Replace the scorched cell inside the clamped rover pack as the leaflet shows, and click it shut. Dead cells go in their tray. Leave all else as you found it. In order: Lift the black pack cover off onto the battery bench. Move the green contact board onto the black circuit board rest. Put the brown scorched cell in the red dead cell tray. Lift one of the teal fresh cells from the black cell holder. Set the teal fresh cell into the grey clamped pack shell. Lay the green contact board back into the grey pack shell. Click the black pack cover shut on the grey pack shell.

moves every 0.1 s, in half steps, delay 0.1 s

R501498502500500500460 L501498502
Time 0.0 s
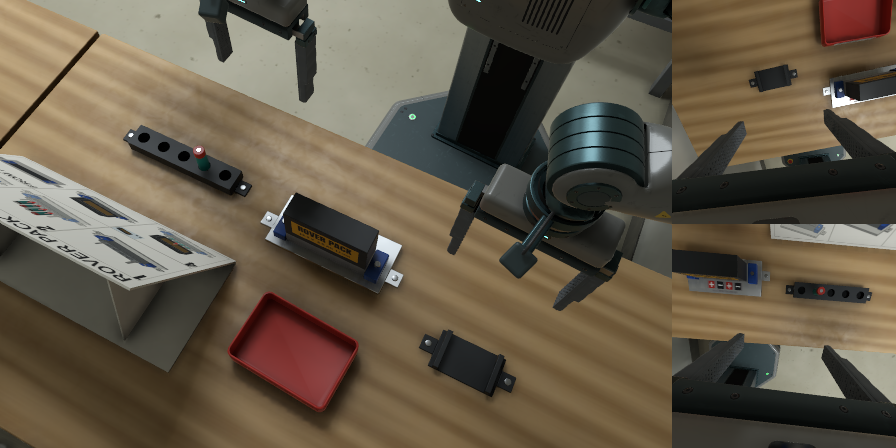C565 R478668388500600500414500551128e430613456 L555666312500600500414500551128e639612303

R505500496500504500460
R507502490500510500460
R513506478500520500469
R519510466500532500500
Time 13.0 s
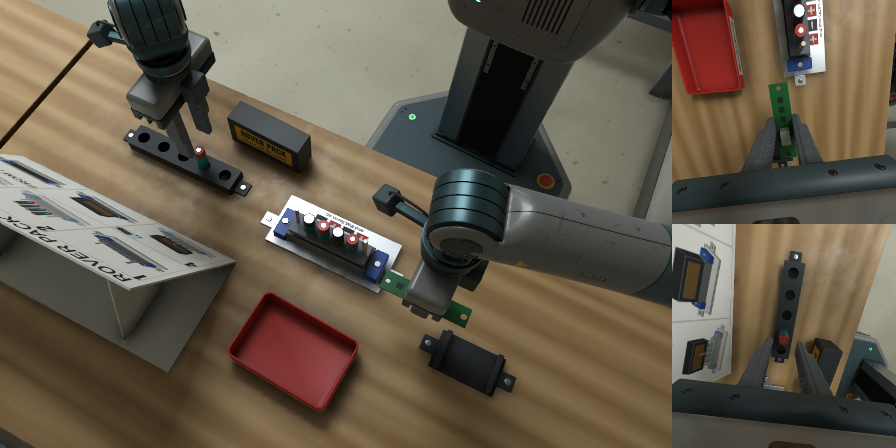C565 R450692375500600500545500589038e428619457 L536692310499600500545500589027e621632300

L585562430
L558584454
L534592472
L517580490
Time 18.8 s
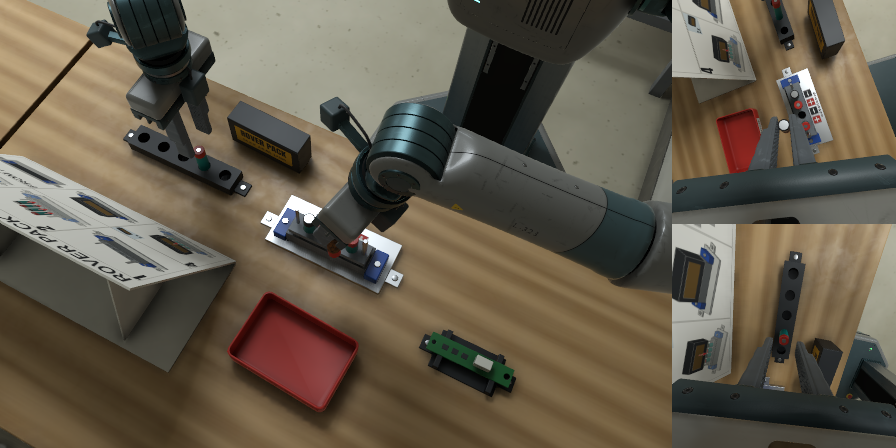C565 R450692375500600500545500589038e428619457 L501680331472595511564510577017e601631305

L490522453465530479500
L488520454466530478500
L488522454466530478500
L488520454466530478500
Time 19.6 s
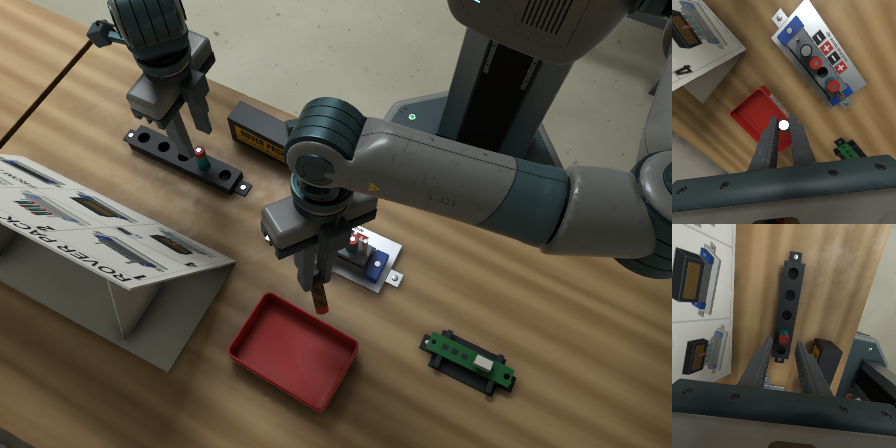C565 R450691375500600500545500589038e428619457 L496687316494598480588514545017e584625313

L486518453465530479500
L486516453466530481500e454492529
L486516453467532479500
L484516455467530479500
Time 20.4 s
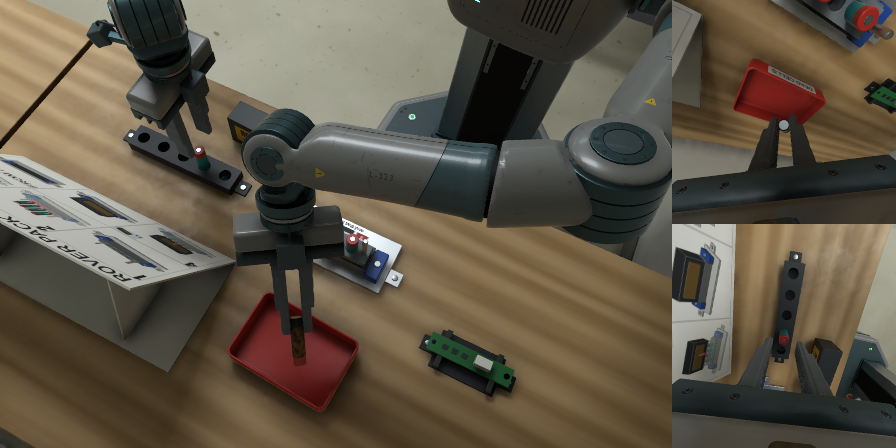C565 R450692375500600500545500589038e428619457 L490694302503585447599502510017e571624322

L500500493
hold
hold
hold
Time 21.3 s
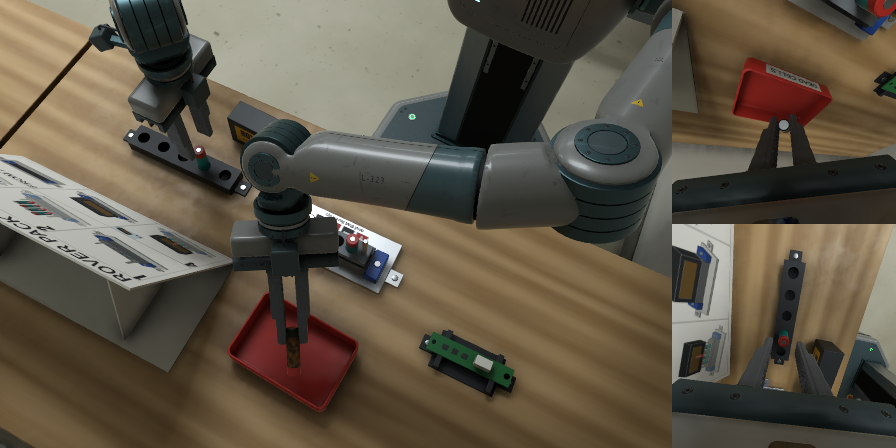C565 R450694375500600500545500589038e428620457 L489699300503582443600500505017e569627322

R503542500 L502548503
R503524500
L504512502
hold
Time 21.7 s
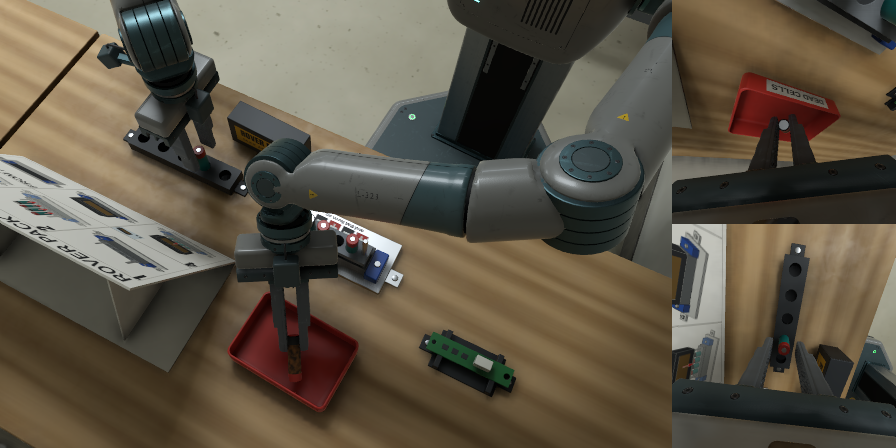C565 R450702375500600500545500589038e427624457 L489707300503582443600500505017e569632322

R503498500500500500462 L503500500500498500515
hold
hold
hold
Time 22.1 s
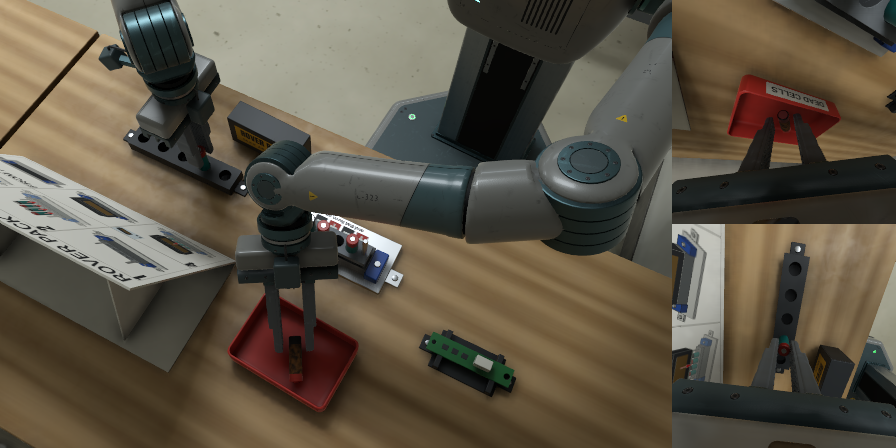C565 R450703375500600500545500589017e427624457 L489708300503582443600500506032e568633322

R503494500 L503494500
R503480500 L503478500
R504460499499500498500 L504456502501500502500e500472503
R513434498494500489500 L504428509506498505500
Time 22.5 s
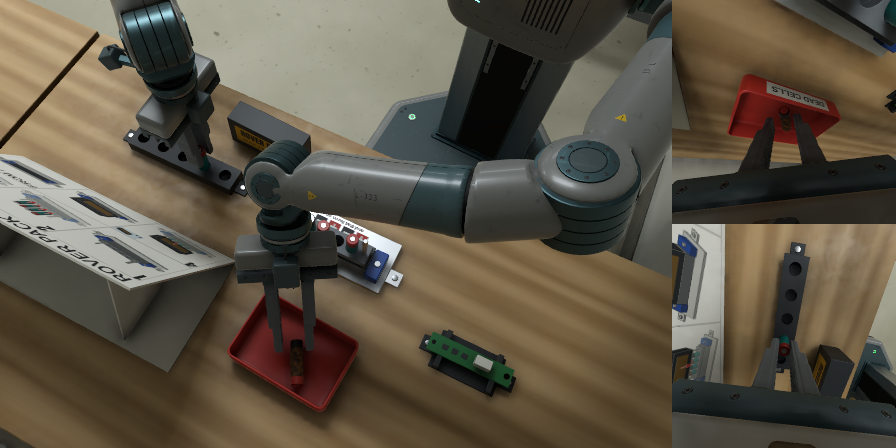C565 R450702375500600500545500589017e427624457 L489708300503582443600500506032e568632322

R524418495490500480500 L506410518516496511506
R534420489483500467500e499492536 L507414530525492517500
R540434487480500460500 L509434538534490522500
R545448484478500457500 L509454546539488526500
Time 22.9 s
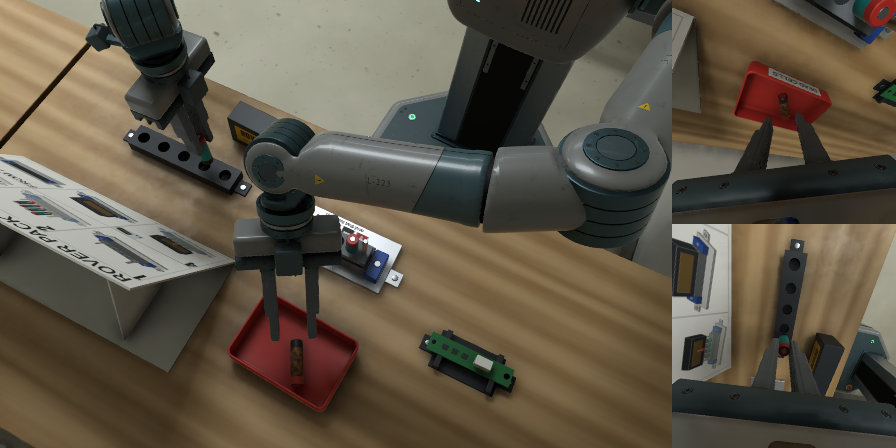C565 R452691375509599496545500589017e427621460 L489696302501586448600504508038e572625321

R545456484478502454500 L510468547541488529500
R547458486478500454500 L510472547543486528500
R547460486478500454500 L511474549543486528500
R547458486476500453500 L510474550543486528500e559520466
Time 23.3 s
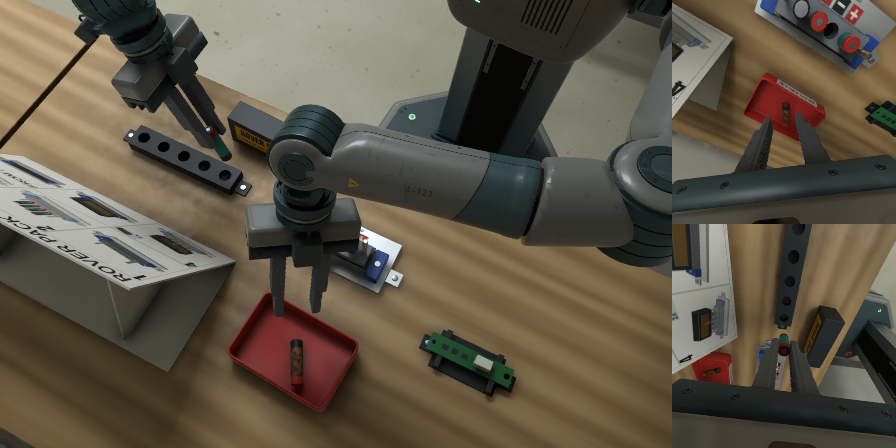C565 R459684372533593484545500589017e426625467 L491690309490594468597516517038e581625315

R545458487476500453500 L508474551543488528500
R545456487476500453500 L507474550543488528500
R544456485478500454500 L508472548543486528500
R542456486478502454500 L508470548543486531500
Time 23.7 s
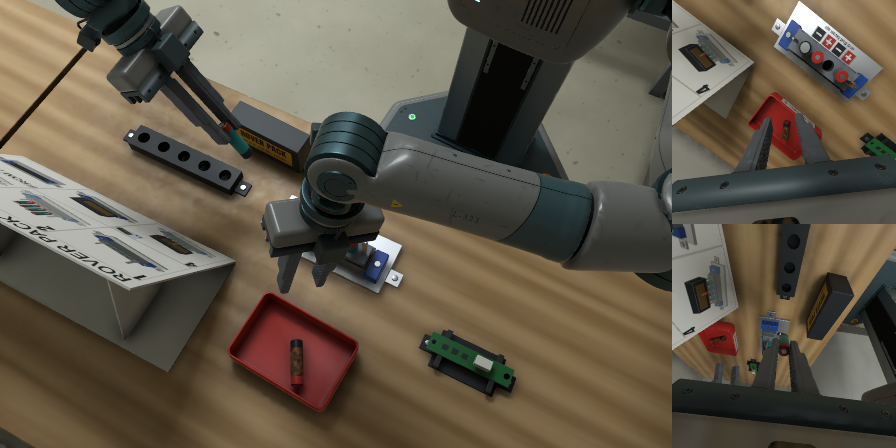C565 R466677370555579473545500589017e425630473 L492686317477597490593525529038e591628309

R542454486478502454500 L508470548543486531500
R542454486477500452500 L508468548544488530500
R540452488477500452500e499532516 L508468548543488528500
R540452488476500453500 L507468547543488528500
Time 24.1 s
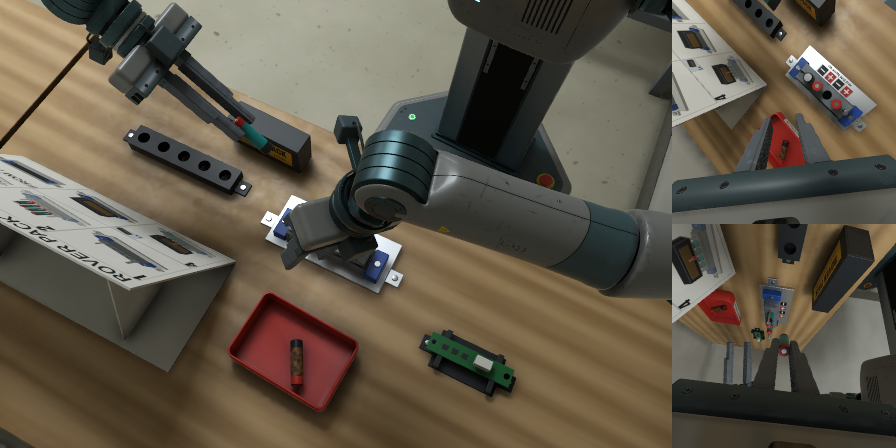C565 R473671367572559464545500589017e425636477 L493681325462592510585531542038e601635304

R539452489476500453500 L509468546543488528500
R539452489478500454500 L509466546544488530500e559558486
R537452490478500454500 L509466546544488530500e559558489
R536454491478500454500 L509464546544486530500e557566493
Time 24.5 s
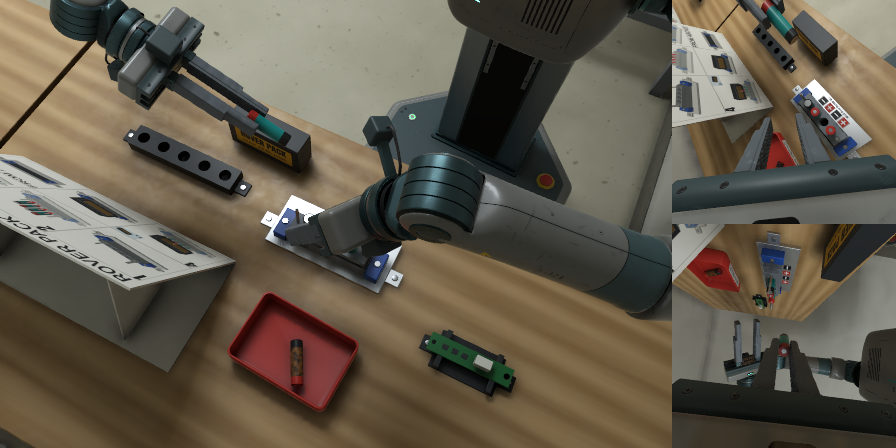C565 R479663365584534458545500589017e425641479 L494676332448581527577532555038e610644301

R533456491478502457500 L510462544543486528500e556570496
R527464493483502463500 L510462544541486529500e552572499
R519472496488502474500 L510462544543488531500e550576503
R510480497493500483500 L509462543543488531500
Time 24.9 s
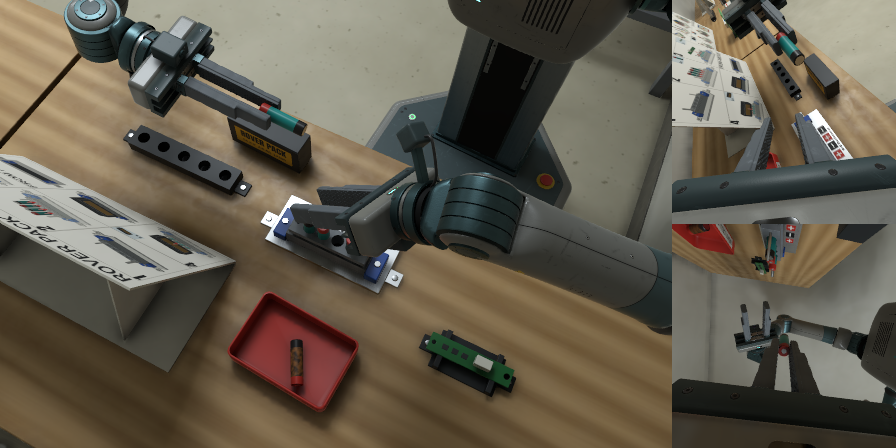C565 R484657363589508455545500589017e425647479 L495671339434563540567528568038e620653300

R507488500 L511462542544488530500
R506496501498500497500 L511462542544488530500
L511460539544488530500
R503498500 L511460539541488529500
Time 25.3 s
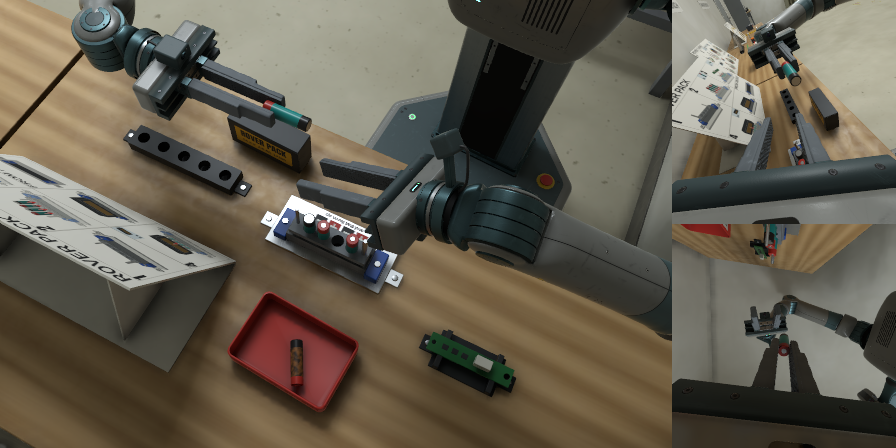C565 R485655363589500455545499589017e425649478 L496665346422542547558520579038e628665301

L513460538541488529500
L512462536540488527500
L512464533539488526500e527560520
L511470529532490523500
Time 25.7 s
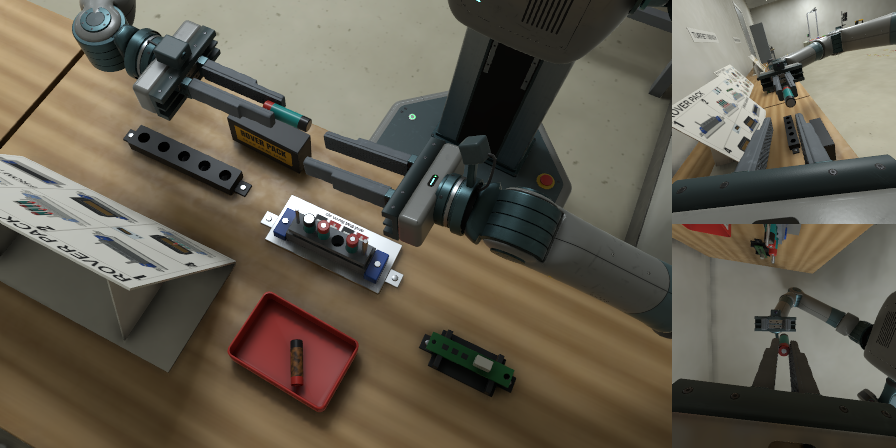C565 R485655363589500455545500589017e425649479 L497659352414518548550510586038e633677304

L509476523526492518500
L508484514
L506490508509498506500
hold
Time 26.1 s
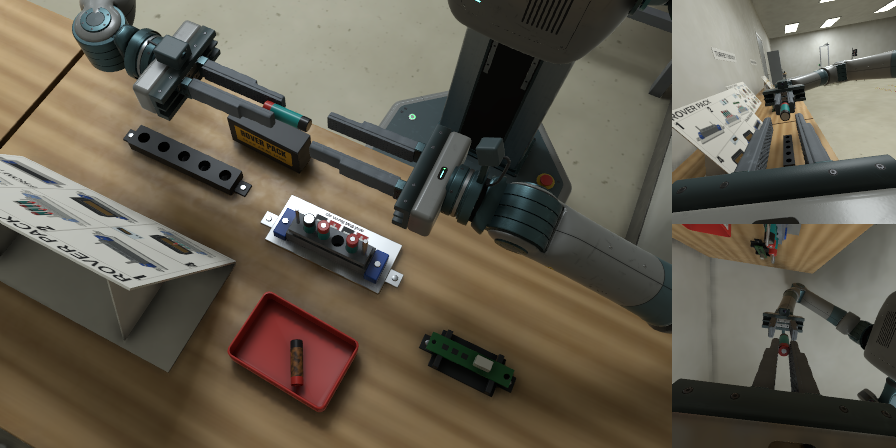C565 R485655363589500455545500589017e425649478 L499655355411502545545501589038e636683306

hold
hold
L493496508
L482496513
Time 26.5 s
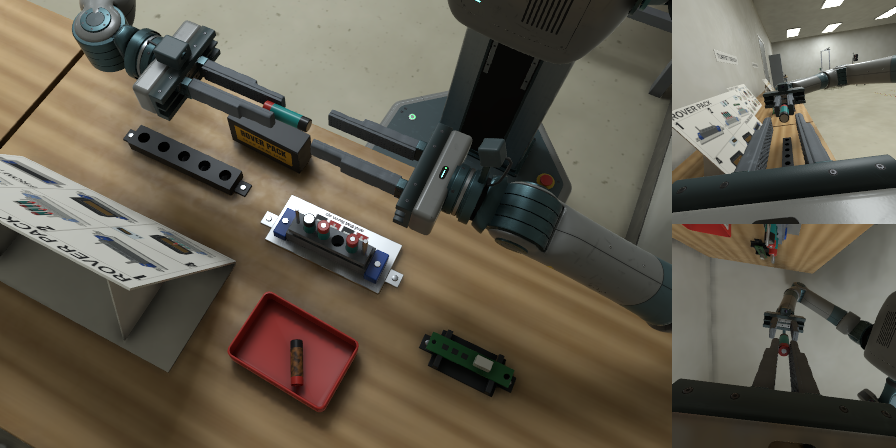C565 R485655363589500455545500589017e425649478 L499655356411500545545499589038e637684306

L469496518
L461496521
L463496520
L469498518
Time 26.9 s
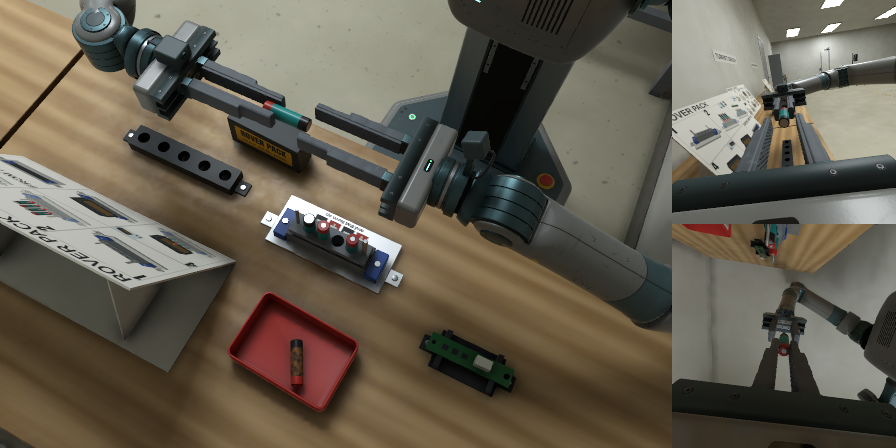C565 R485655363589500455545500589017e425649478 L494655358411500545545499589038e632683306

L481498511
L492498509
hold
L501498502500500500462
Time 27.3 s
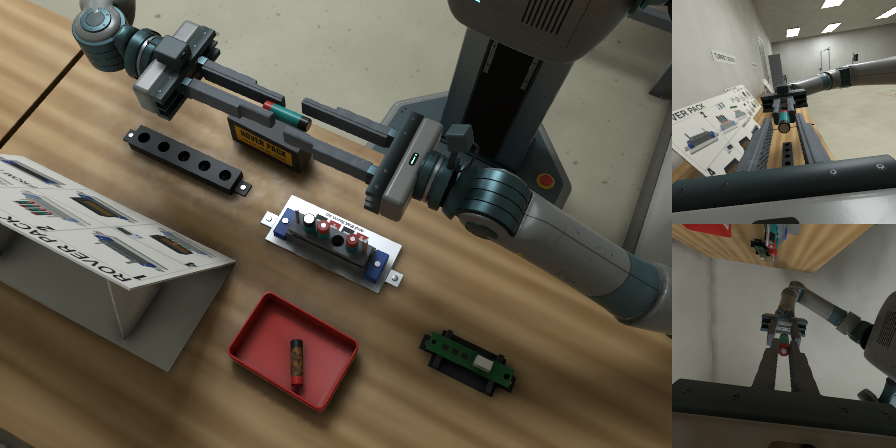C565 R485655363589500455545500589017e425649478 L490654360411500545545499589038e627684307

hold
hold
hold
R504498502500500500521
hold
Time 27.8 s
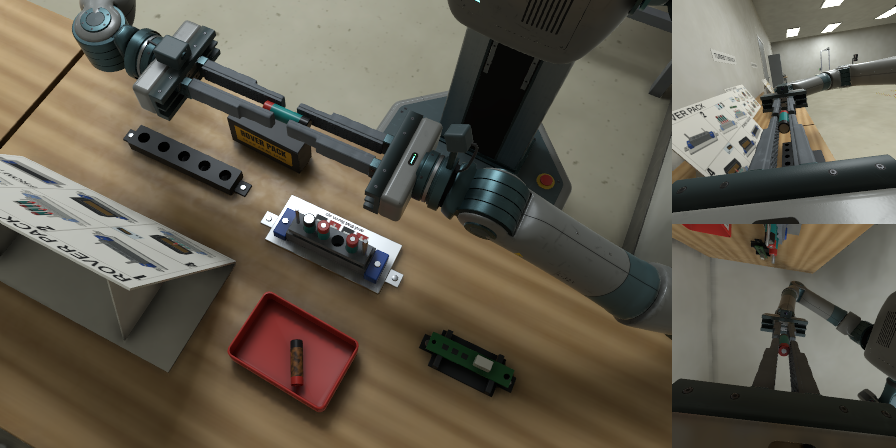C565 R485655363589500455545500589017e425649478 L490655360411500545545499589017e626684307

hold
hold
R500498503 L504498502
R487496510 L504500499498500497500
R472498516501500502500 L506506498494500489500
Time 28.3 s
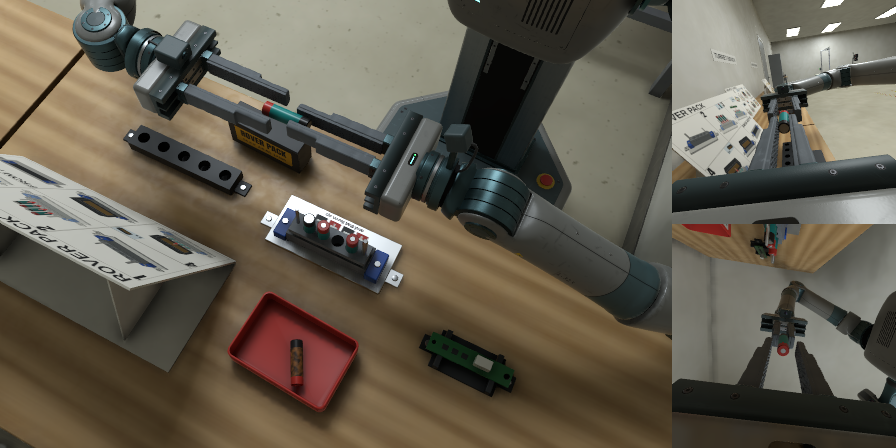C565 R485655363589500455545500589038e425649479 L490655360411500545545499589017e627684307

R463508525506500511500 L507512492489500478500
R465520531511500522526 L509516488485500469500
R478532531515498534500 L511520484481500461500
R490540527520498540500 L514524482479500458500
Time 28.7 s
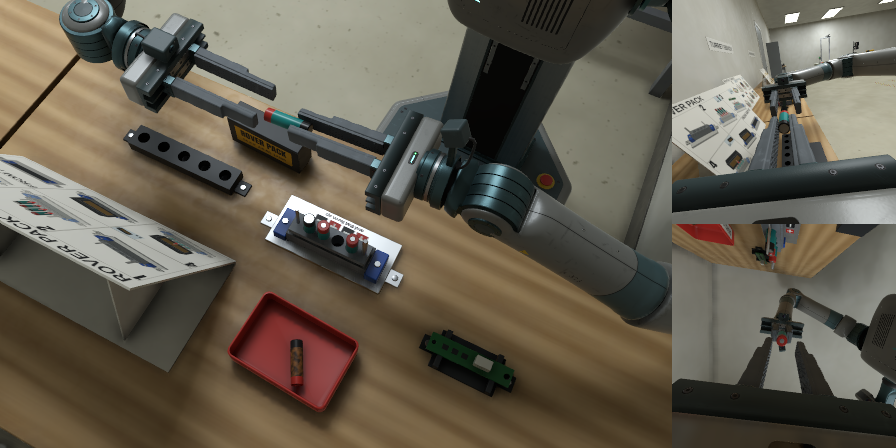C565 R480656366589505455545499589043e426648482 L490657359411511545545499589017e627678305

R501544524520500545500 L515526479477500455500
R504544522522500546500 L516526478477500455500e479396481
R505544524523500548500 L517524480477500455500
R504544522523500548500 L517522480477500455500
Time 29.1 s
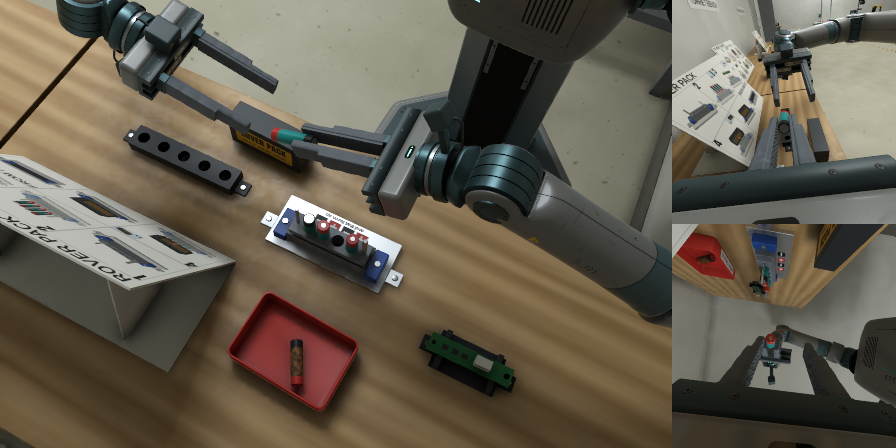C565 R479663370585529457545500589064e426644484 L492661356417536542545500589017e624663301

R504544522523500548500e500460490 L519524479478500454500
R502544523523500548500 L518522477478500454500
R502542523523500548500 L519522476478500454500
R501542524523500548500 L521520477477500455500
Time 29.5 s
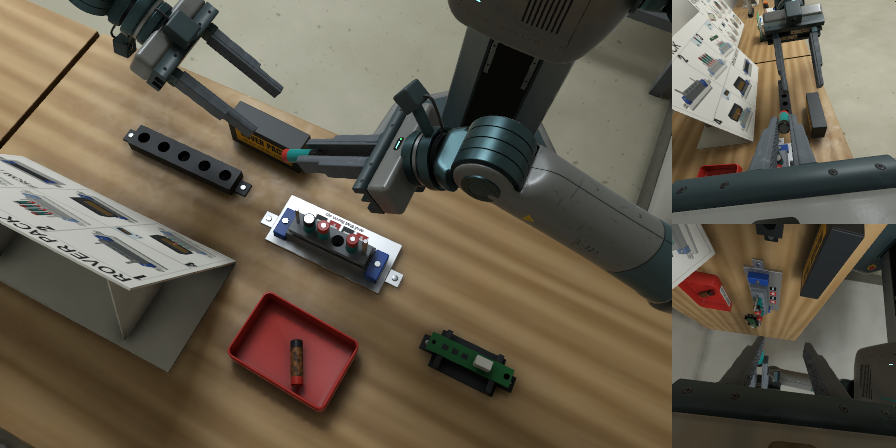C565 R479671374574555463545500589064e426638484 L494665352429560536545499589017e619648300

R502540526523500548500 L521520477477500455500
R499540526522500546500 L522520476477500455500
R499540526523500548500 L522520476478500457500
R499538526523500548500 L522518476478500457500
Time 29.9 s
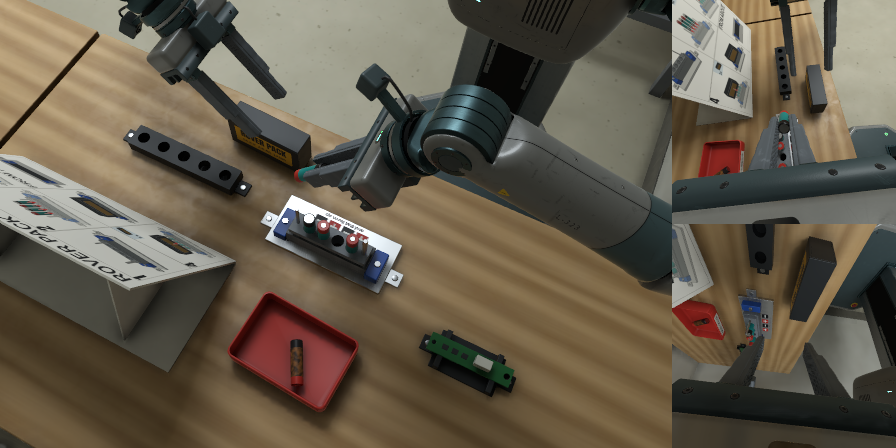C565 R479677378557577471545500589064e426633481 L497669348447580528545499589017e610635302

R499536526523500548500 L522518476478500457500
R499536526522500546500e504458442 L522518476477500455500
R497534527522500546500 L524520475477500455500
R497534527522500546500 L525524477477500455500
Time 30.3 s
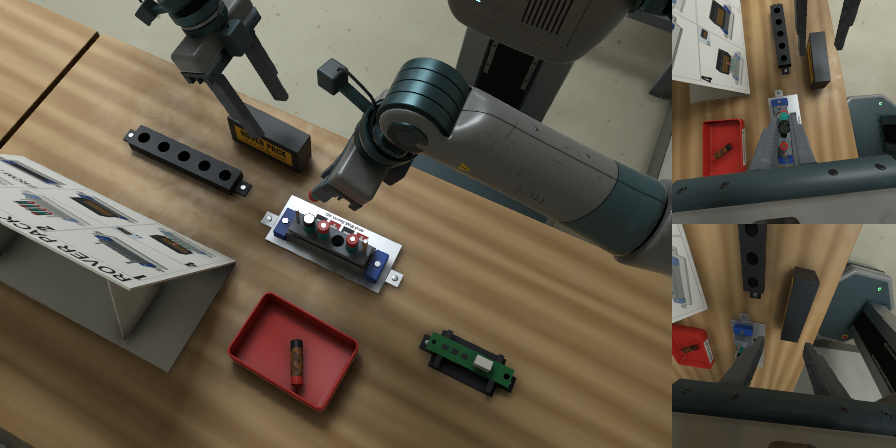C565 R479684382536592482545500589064e426627473 L500672344468593517545499589017e601626306

R497532527522500546500 L525530477478500457500e429460538
R498530524522500543500 L523536478478500459500
R497522520516500535500 L517540483483500470500
R498514514513500528500 L512540489489500481500
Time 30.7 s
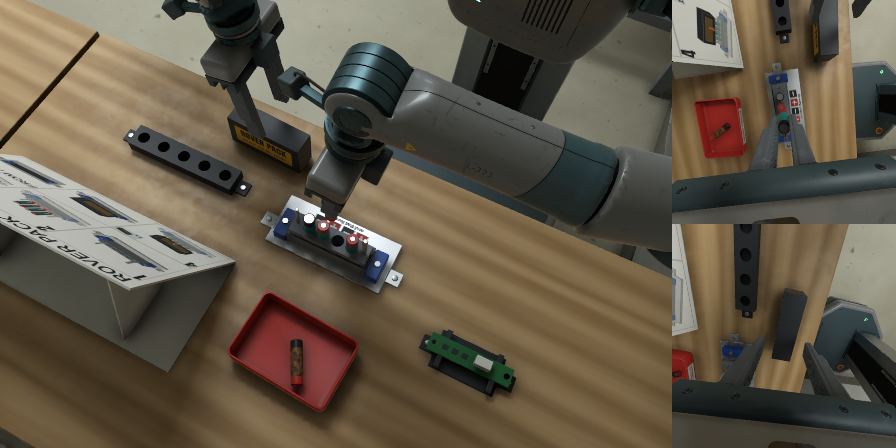C565 R478690386512599494545500589064e427621463 L503677340491599505545499589017e590619311

R500508510 L506530495
hold
R502500503
hold
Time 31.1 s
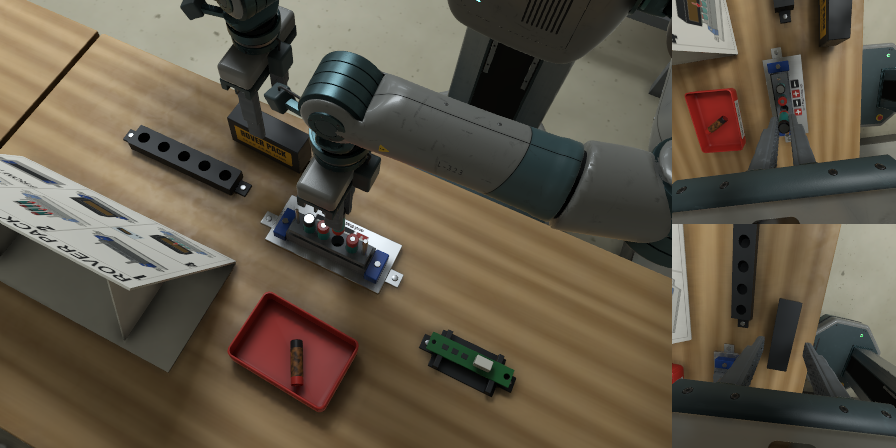C565 R478692388500600500545500589064e428618456 L504683339500600500545500589017e586620313

hold
hold
L503510500
L501522502
L501536502
